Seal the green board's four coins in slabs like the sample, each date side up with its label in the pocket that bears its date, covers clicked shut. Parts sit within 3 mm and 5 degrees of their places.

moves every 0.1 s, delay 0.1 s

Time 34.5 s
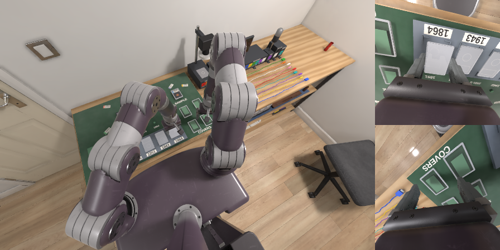C563 R527694361500600500400500500094e527568346 L478702344499600500411499454058e468583313 E473563

hold
L500499499
hold
hold
hold
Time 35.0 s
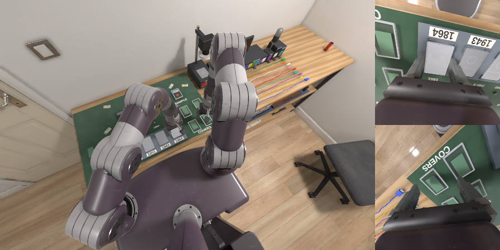C563 R527694361500600500400500500094e527568346 L479703344500600500411500454058e468583313 E473563

L499499499
L498499498
hold
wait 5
L500503500
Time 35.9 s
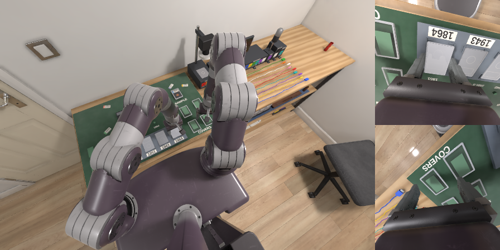C563 R527694361500600500400500500094e527568346 L479703344500600500411500454058e468583313 E473563

L500507500
L500506499
L500504498
hold
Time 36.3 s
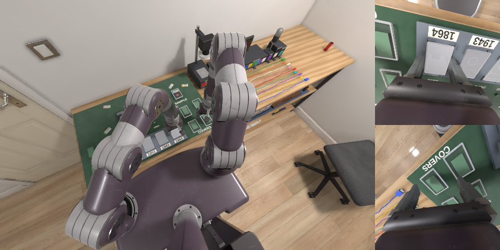C563 R527694361500600500400500500094e527568346 L479705344500600500411500454058e469586314 E473563

L499500499500500500507
hold
hold
hold
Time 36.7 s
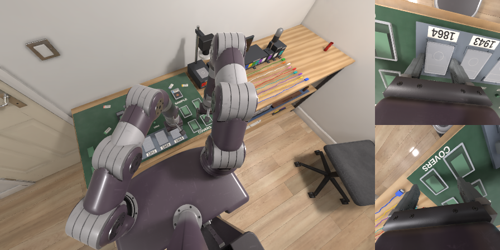C563 R527694361500600500400500500094e527568346 L479705344500600500411500454065e468586314 E473563

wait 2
L500495499
L499491499
L492487502
L482485507500500500497
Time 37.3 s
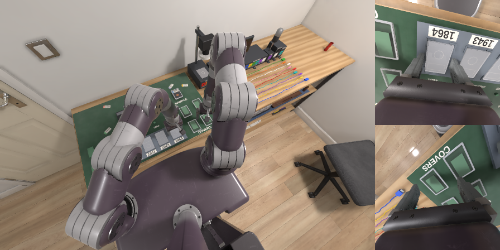C563 R527694361500600500400500500094e527568346 L478703344500600500411500454065e467583313 E473563

L471487513
L461491517
L454495520
L450498522
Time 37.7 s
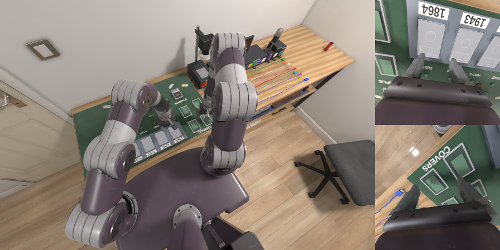C563 R527694361500600500400500500094e527568346 L461698352500600500411500454062e455581316 E473563

L448499523
L447499523
L448499522
L448500523
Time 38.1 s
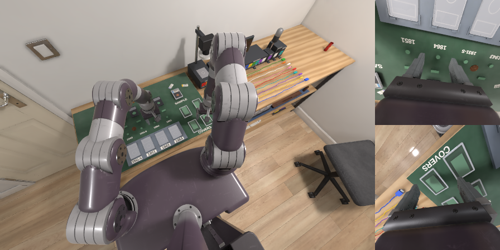C563 R527694361500600500400500500094e527568346 L442698362501600499411500454062e440587319 E473563

L448502523
L450504522
L458506518
L467506514
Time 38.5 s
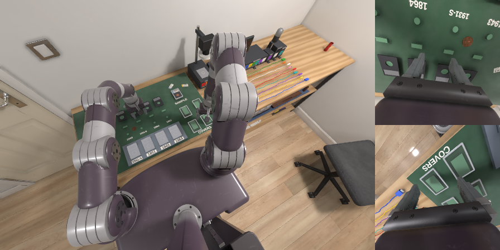C563 R528694361500600500400500500094e527568345 L420700372501600499411500454062e428599320 E473563

L478506509
L488506505
L495503502
hold
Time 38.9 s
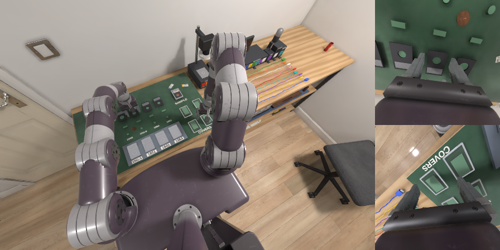C563 R528694361500600500400500500094e527568345 L411703376500600500411500454062e425606320 E473563

hold
hold
hold
L500500498
hold
